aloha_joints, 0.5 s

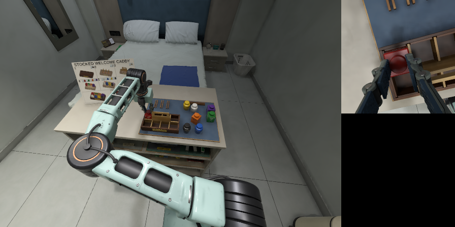R joints -84 83 -90 91 -96 -79 -7, 500 348 890, 18 0 -98, 1 -100 0, 30. Torso joints 347. Base. Camera -3 145 1479, 64 8 -76, 12 -99 0
[-1.474, 1.454, -1.566, 1.584, -1.670, -1.385, -0.119, 0.22, 0.347, 0.000, 0.000, 0.000]

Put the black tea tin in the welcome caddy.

[-1.474, 1.462, -1.554, 1.586, -1.662, -1.373, -0.121, 0.00, 0.347, 0.000, 0.000, 0.000]
